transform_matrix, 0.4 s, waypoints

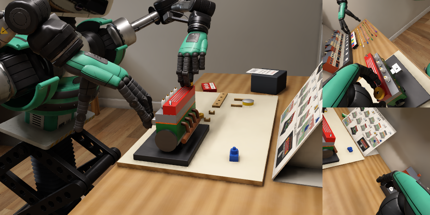R 459 -398 1027, 0 1 -100, 87 50 1, 96, tips 15 -12 123, 21 106 124, 4 106 125, -13 107 122, -28 104 102. L 462 46 981, 0 -1 -100, 0 100 -1, 36, tips 15 -21 125, 24 -72 125, 6 -72 125, -10 -40 66, -21 -39 60. Base. Camera 758 -907 1256, -35 87 -34, 93 36 -6
right matrix: -0.498 0.867 0.004 0.459 0.867 0.498 0.006 -0.398 0.003 0.007 -1.000 1.027; gripper: 0.096; thumb: 0.015 -0.012 0.123; index: 0.021 0.106 0.124; middle: 0.004 0.106 0.125; ring: -0.013 0.107 0.122; little: -0.028 0.104 0.102
left matrix: -1.000 0.004 -0.005 0.462 0.004 1.000 -0.008 0.046 0.005 -0.008 -1.000 0.981; gripper: 0.036; thumb: 0.015 -0.021 0.125; index: 0.024 -0.072 0.125; middle: 0.006 -0.072 0.125; ring: -0.010 -0.040 0.066; little: -0.021 -0.039 0.060
base: 0.000 0.000 0.000

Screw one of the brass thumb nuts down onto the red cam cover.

right matrix: -0.498 0.867 0.004 0.458 0.867 0.498 0.006 -0.398 0.003 0.007 -1.000 1.027
left matrix: -1.000 0.006 -0.004 0.465 0.006 1.000 -0.009 0.045 0.004 -0.009 -1.000 0.981; gripper: 0.022; thumb: 0.015 -0.030 0.125; index: 0.024 -0.065 0.125; middle: 0.006 -0.064 0.125; ring: -0.010 -0.039 0.066
